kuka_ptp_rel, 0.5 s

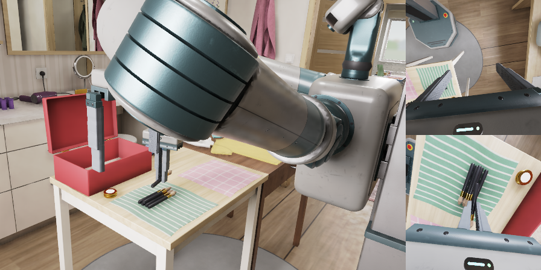R joints 103 -3 -116 84 -72 65 -24, 569 120 60, 0 0 -100, 97 25 0, 12. L joints 16 109 7 129 119 -96 38, 338 467 303, 1 0 -100, 1 100 0, 128. Torso joints 645. Base. Camera -111 859 534, 55 -78 -30, -80 -59 7

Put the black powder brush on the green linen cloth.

R: PTP_REL {A1 -0.57, A2 -4.24, A3 -0.91, A4 -0.32, A5 0.15, A6 -1.69, A7 13.74}
R: GRIP(0.0)
L: PTP_REL {A1 -0.30, A2 0.16, A3 0.20, A4 0.01, A5 0.06, A6 0.16, A7 0.03}
